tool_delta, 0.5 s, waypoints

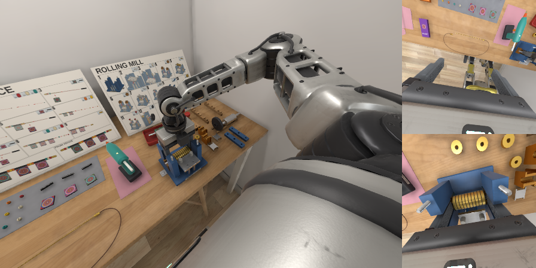R -77 396 295, 0 100 0, 76 0 65, 80. L -353 111 18, 0 100 0, 76 0 64, 110. Base. Head -40 46. Camera 462, 0 72 69, 100 0 0

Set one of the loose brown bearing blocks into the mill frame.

R500505423 L500500500 B500500500
